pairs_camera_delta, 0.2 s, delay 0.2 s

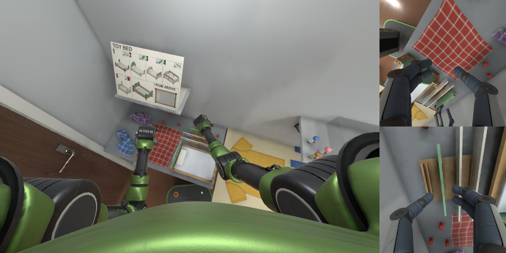R 91 19 1078, 0 47 88, -31 84 -45, 36, tips 0 -27 146, 12 26 147, -12 26 147. L -232 81 900, 0 47 88, -28 -85 45, 42, tips 0 30 145, 12 -29 147, -12 -29 147. Base. Camera 1066, 0 -47 -88

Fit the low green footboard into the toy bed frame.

R: position x=+1 y=+19 z=+35 grip=+1 thumb thumb_x=+0 thumb_y=+0 thumb_z=+0 index index_x=+0 index_y=+0 index_z=+0 middle middle_x=+0 middle_y=+0 middle_z=+0 | L: position x=+0 y=+0 z=+0 grip=+1 thumb thumb_x=+0 thumb_y=+0 thumb_z=+0 index index_x=+0 index_y=+0 index_z=+0 middle middle_x=+0 middle_y=+0 middle_z=+0
